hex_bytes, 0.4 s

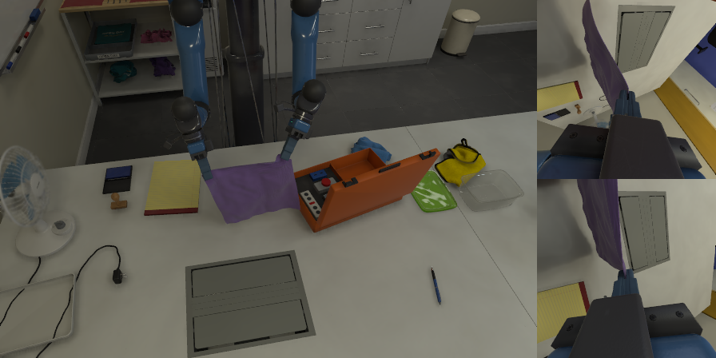R -200 881 823, 26 87 -41, 13 -46 -88, 2. L 50 841 871, -40 72 -57, 15 -56 -82, 2. Base. Camera 1182, 0 74 67, 100 0 0

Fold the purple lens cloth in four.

7888AB78E7235FF7B5F828567C18E48608027D7FD4800800800
